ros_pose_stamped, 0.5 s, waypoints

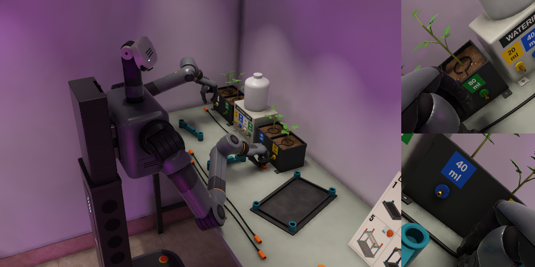R 558 -61 20, 34 -2 -94, 94 -3 34, 1, tips 16 38 123, 24 51 125, 6 59 124, -13 40 66. L 535 385 132, 0 1 -100, -100 3 1, 26, tips 16 -26 124, 25 -68 124, 6 -68 125, -13 -41 67. Base. Camera -316 -1310 1060, 37 78 -51, 90 -43 -1
right_pose: {position: {x: 0.5578, y: -0.0612, z: 0.0197}, orientation: {x: 0.710, y: 0.683, z: 0.116, w: 0.128}}
right_gripper: {position: 0.0009}
right_thumb: {thumb_x: 0.0165, thumb_y: 0.0377, thumb_z: 0.1233}
right_index: {index_x: 0.0238, index_y: 0.0507, index_z: 0.1249}
right_middle: {middle_x: 0.0056, middle_y: 0.0595, middle_z: 0.1244}
right_ring: {ring_x: -0.0131, ring_y: 0.0404, ring_z: 0.0655}
left_pose: {position: {x: 0.5350, y: 0.3853, z: 0.1324}, orientation: {x: -0.695, y: 0.719, z: 0.004, w: 0.000}}
left_gripper: {position: 0.0258}
left_thumb: {thumb_x: 0.0165, thumb_y: -0.0257, thumb_z: 0.1239}
left_index: {index_x: 0.0254, index_y: -0.0680, index_z: 0.1243}
left_middle: {middle_x: 0.0056, middle_y: -0.0679, middle_z: 0.1249}
left_ring: {ring_x: -0.0131, ring_y: -0.0406, ring_z: 0.0668}
base: {forward: 0.0000, left: 0.0000, turn_left: 0.000}

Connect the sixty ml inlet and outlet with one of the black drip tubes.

right_pose: {position: {x: 0.5356, y: -0.0618, z: 0.0180}, orientation: {x: 0.721, y: 0.691, z: 0.025, w: 0.037}}
right_gripper: {position: 0.0000}
right_thumb: {thumb_x: 0.0176, thumb_y: 0.0446, thumb_z: 0.1217}
right_index: {index_x: 0.0234, index_y: 0.0465, index_z: 0.1235}
right_middle: {middle_x: 0.0056, middle_y: 0.0557, middle_z: 0.1236}
right_ring: {ring_x: -0.0132, ring_y: 0.0409, ring_z: 0.0616}
left_pose: {position: {x: 0.5360, y: 0.3851, z: 0.1318}, orientation: {x: -0.695, y: 0.719, z: 0.004, w: 0.000}}
left_gripper: {position: 0.0262}
left_thumb: {thumb_x: 0.0167, thumb_y: -0.0254, thumb_z: 0.1242}
left_index: {index_x: 0.0253, index_y: -0.0683, index_z: 0.1244}
left_middle: {middle_x: 0.0056, middle_y: -0.0680, middle_z: 0.1245}
left_ring: {ring_x: -0.0132, ring_y: -0.0406, ring_z: 0.0671}
